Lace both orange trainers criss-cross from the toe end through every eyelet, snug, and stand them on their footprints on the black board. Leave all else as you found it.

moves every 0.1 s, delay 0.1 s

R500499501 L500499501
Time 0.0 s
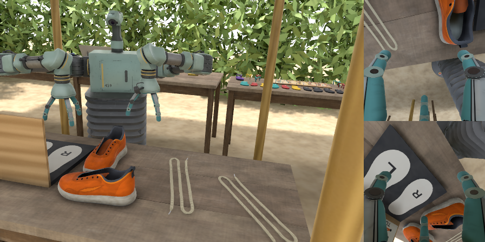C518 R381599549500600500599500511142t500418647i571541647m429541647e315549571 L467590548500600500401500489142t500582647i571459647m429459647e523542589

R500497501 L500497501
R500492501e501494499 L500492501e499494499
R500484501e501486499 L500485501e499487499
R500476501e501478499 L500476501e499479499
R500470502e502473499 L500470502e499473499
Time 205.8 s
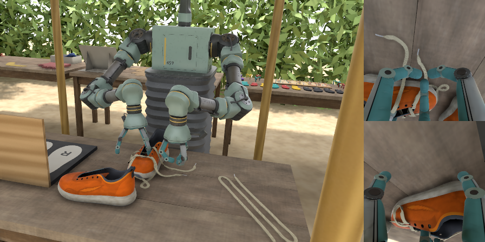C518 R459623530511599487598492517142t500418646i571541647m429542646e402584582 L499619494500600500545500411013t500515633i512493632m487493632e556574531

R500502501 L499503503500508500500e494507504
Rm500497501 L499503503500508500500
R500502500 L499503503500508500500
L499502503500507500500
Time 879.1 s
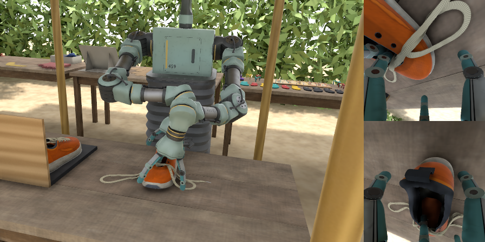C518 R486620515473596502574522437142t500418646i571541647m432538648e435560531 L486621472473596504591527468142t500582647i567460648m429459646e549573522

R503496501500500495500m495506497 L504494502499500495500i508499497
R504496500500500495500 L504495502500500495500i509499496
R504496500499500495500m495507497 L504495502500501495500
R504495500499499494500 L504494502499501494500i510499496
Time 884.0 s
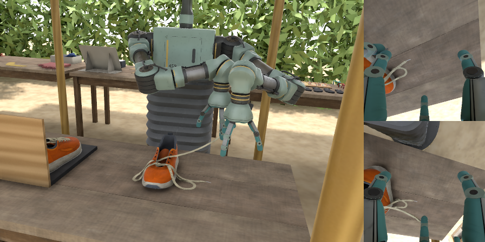C518 R539598526500600498589499454142t500418646i571541647m430541647e470550529 L548597483500600499599500488142t500582647i571459647m429459646e601554525

R500553498e502548522 L499553505
R500554498e503546524 L499554505i521492488
R499552498e503543525 L499552505
R499548498m484511490 L498548505
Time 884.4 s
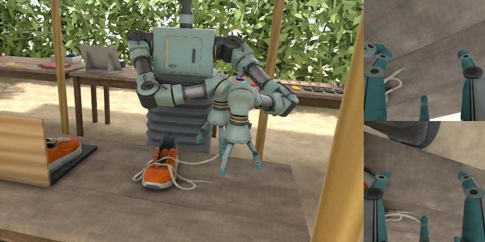C518 R539616526500600498589499454142t500418646i571541647m429540646e470566536 L548615483501600499599499488142t500582647i571460647m429459646e599567530

R498539500 L498539502
R497524505 L499524496e486518505
R495510511 L500510489
R494500516 L502500485
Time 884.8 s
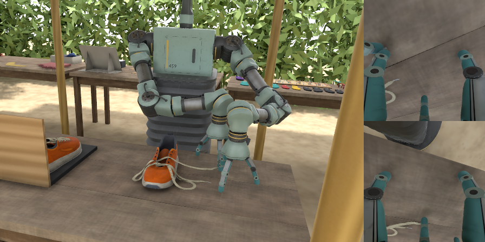C518 R539629527500600498589499454142t500418646i571541647m425543645e471577542 L549628482500600500599500488142t500582647i575458645m429459646e595577534

R495494517m490506494 L502494485i513495491
R497488514m495503497 L502488489i506497495
R499479509m506496504 L501478493i493502504
R499467504m513492508 L500466497i485506509
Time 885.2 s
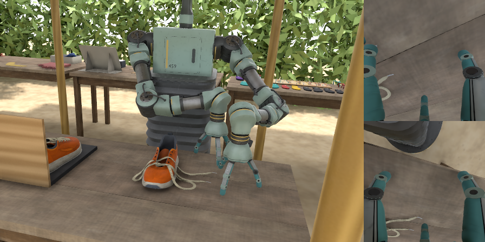C518 R538627532500600497589499454142t500418646i571541647m414550638e469578542 L549626477500600500599500487142t500583647i589452636m429459646e592576532

R499462502m512492507e501474484 L500462500i484506509
R499471502m508494505 L499471501
Rm504497502
hold
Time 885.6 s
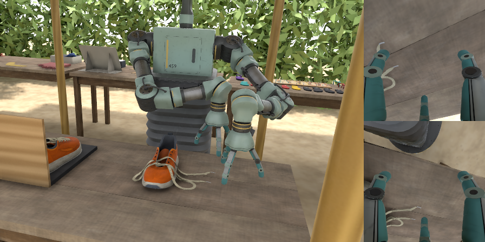C518 R538617532500600497589499454142t500418646i571541647m427542646e469570537 L549616476500600500599500487142t500582647i573458646m429459646e594570529

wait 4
R499498500 L498498501
hold
hold
hold
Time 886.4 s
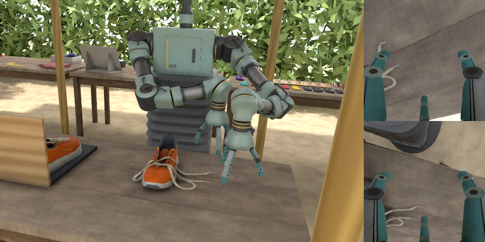C518 R538616532500600498589499454142t500418646i571541647m429541646e469569537 L549616476500600500599500487142t500582647i572458646m429459646e594569528

R494482497 L492481504t500497500i497502501m503502501
R485466492500499500500 L486467506t500489500i489506501m510506501
R468458485499492499500e470472479 L485467506500503500500t500488499i489506500m511506500
R452463480499485498500e454481483 L488482505500506499500t500491499i491505499m509505499
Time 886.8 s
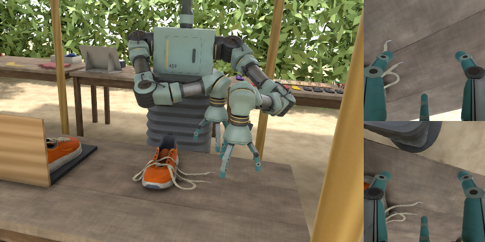C518 R535610530500600497589499455142t500418646i571541647m429541646e467565534 L547610477500600500599500487133t500575647i565463647m435463647e595566527

R441471476498479498500e442493490 L491496504500509500500t500494499i491505499m508505499
R437475474498477497500e438497495 L492501503500510500500t500494500i490506500m510506500
R436481474497476498500e438504502 L493502504500510500500t500494500i489506500m511506500
R435486473497476498500 L493502504500510500500t500494500i489507500m511506500
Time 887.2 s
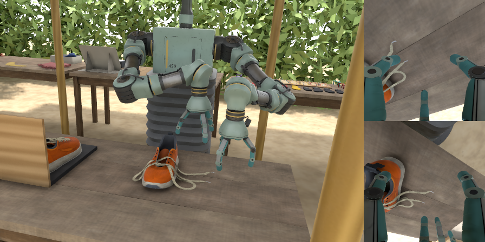C518 R516600522504600496597495477142t500418646i571541647m429541646e450560530 L544608478500600500597500478108t500565647i553469646m447470647e594564525

R434491473496476498500 L493502504500511500500t500493500i489506500m510506500e491509500
R433495473496477498500e440510516 L493502503500511500500t500492500i489506499m510506499
R433501473496477499500 L493503504500510500500t500491500i489506494m510506495
R433505473495477499500 L493502503500510500500t500491500i490506491m510506491
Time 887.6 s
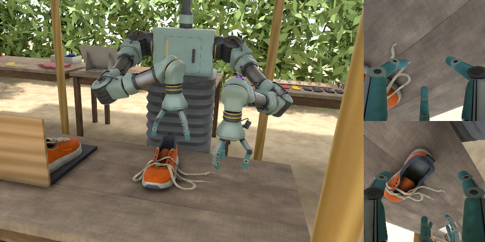C518 R494597513508599493600492505142t500418646i571541647m429541646e429564534 L541609479500600500594500465082t500556647i539477646m460477646e592566525

R435511474495476499500e454521530 L493502503500510500500t500491500i489507488m512507488
R439516475495477499500 L493502503500510500500t500489496i490506492m510506491
R458523483496484500500 L493502504499510500500t500488492i491505495m510505495
R479529491 L493502504499510500500t500488489i492505498m509505498
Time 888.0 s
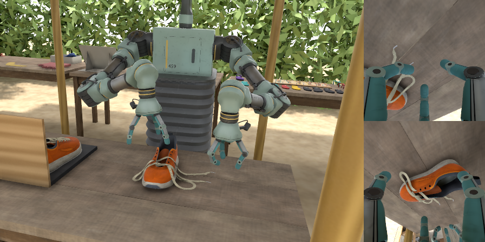C518 R472601504512599491595491531142t500418646i571541647m429541646e412569544 L539610480500600500589500455052t500543644i526485634m474485634e590568526

R497533499499497500500 L493502504500510500500t500487490i489506499m511506499
R503533500 L494502503500510500500t500490494i491505500m509505500
R503526501e514525513 L494502503500510500500t500493497i496502500m504503500
R502518501e512518510 L493502503500510500500t500495499i497502500m503502500
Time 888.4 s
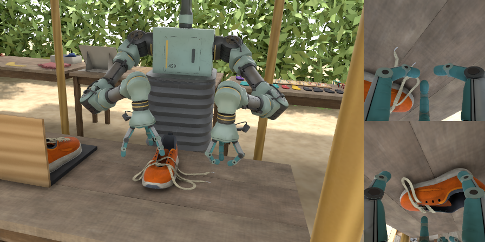C518 R470613503513599490593492536142t500418646i571541647m429541646e412579551 L537612481500600500583500445025t500528633i515491633m485491633e588569526

R501511501e509513507 L493502503500510500500t500496500
R500509501 L493502503500510500500t500495500
R500509501 L493502504500510500500t500493500
R500508502 L493502504500510500500t500494500
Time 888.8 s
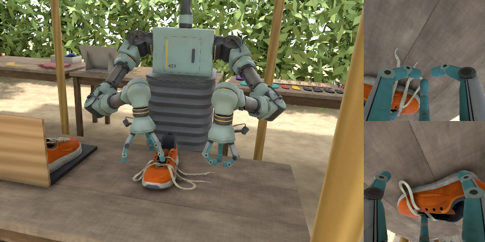C518 R470618503513599490593492536142t500418646i571541647m429541646e415584554 L535613481500600500576500435019t500522633i513493633m487492633e586571526

R501503506 L493502504500510500500t500495500
R501499511 L493502503500510500500t500499499i498501498m502501498
R502495515 L493502503499510500500t500498498i495503497m505503497e490508501
R501494516 L494502503499510500500t500499500i501500500m499500500e490508501
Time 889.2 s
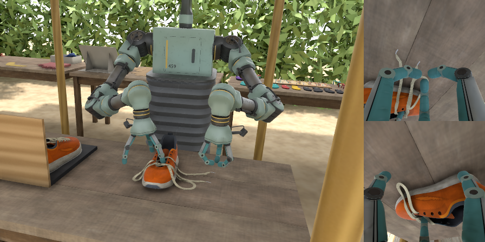C518 R471619505513599490593492536142t500418646i571541647m429541646e415586555 L532614482500600500568500426013t500516632i512493632m488493632e585572526

R502494516 L494502504500510500500m498499501e491506501
R502494516 L493502503500510500500i503498502e493502499
R502494516 L493502503500510500500m499499501e495500498
R501494514 L493502503500510500500e496500498
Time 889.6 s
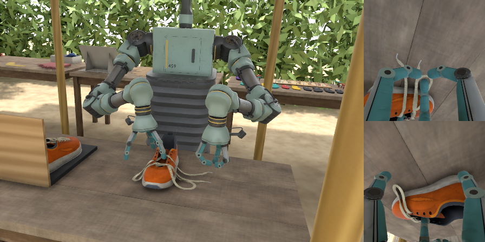C518 R471617510513599490593492536142t500418646i571541647m429541646e413585556 L530615483500600500559500419014t500515632i513493632m487493632e583574527

R499496506 L494502503500510500500e495501499
R497499497 L493502503500511500500
R497505494 L493502504500511500500
R498512496 L493502504500510500500
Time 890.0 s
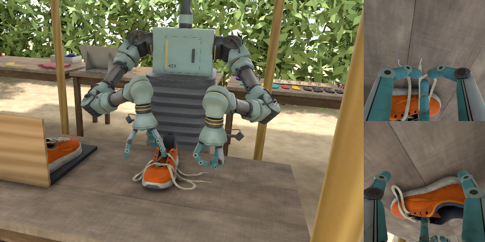C518 R471617511513599490593492536142t500418646i571541647m429541646e411584556 L528616484500600500548500412014t500515632i513492633m487492633e582574526

R499516500 L494502504500510500500
R500516501e510516511 L494502503499510500500
R500513501 L493502503499510500500
R500510501 L493502503500510500500
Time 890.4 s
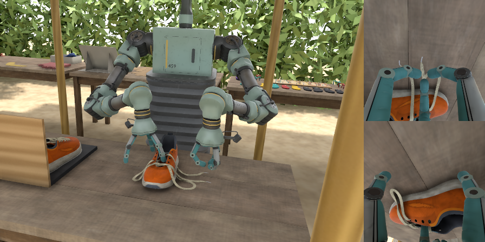C518 R471622511513599490593491536142t500418646i571541647m429542646e413588559 L526618484500600500537500407014t500515632i513492633m487492633e580576527

R500506501 L493502503500510500500
R500503500 L494502503500510500500
R500502500 L494502503500510500500
Rm500498501 L494502503500510500500
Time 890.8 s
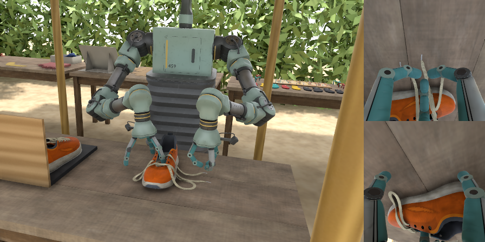C518 R471624511513599490593491536142t500418646i571541647m429542646e414591561 L524619485500600500526500403014t500515632i513492633m487492633e578577527

R500502501m500498501 L493502503500510500500
L493503503500510500500
R500502501 L493503503500510500500
R500502501m501497501 L494502503500510500500e490507503
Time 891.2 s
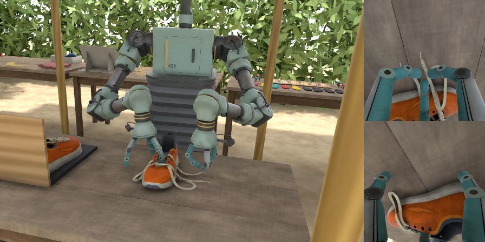C518 R471625510513599489593491536142t500418646i571541647m429542646e415591561 L521620486500600500514500401014t500515632i513492633m487492633e576578527

L495501503
R500502501
hold
hold
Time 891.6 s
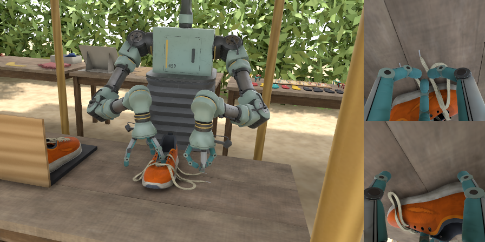C518 R471625510514598489593491536142t500418646i571541647m428541646e415591562 L520621487500600500507500400014t500515632i513492633m487492633e574580528

hold
hold
L501498500
Rm501497501
hold
L501499501
Rm502497501
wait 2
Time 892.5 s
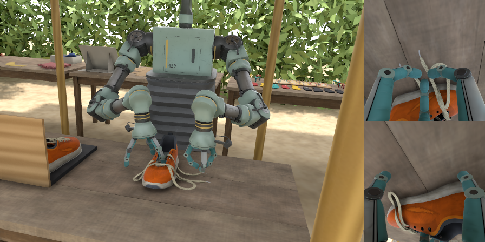C518 R471625510514598489593491536142t500418646i571541647m429541646e415591562 L520621486500600500507500400014t500515632i513492633m487492633e574580528

R499502501 L498500502500504500500
L496501502500507500500
Rm502497502
R499502501
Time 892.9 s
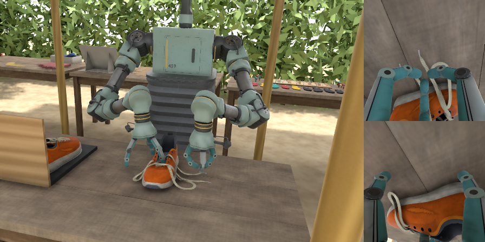C518 R471625510514598489593491536142t500418646i571541647m428541646e415592562 L520621487500600500503500400014t500515632i513492633m487492633e573580528

L499499501
Rm503496502
hold
L500502501
Rm503496502 L499517503
L499532504500499500500
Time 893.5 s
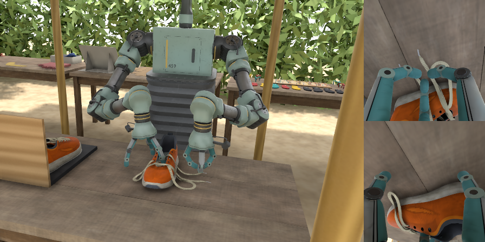C518 R471625510514598489593491536142t500418646i571541647m428541646e415592562 L519622487500600500501500400014t500515632i513492633m487492633e573581529

Rm504496502 L499534504
L500523502
L500512501499500500500
L499507501
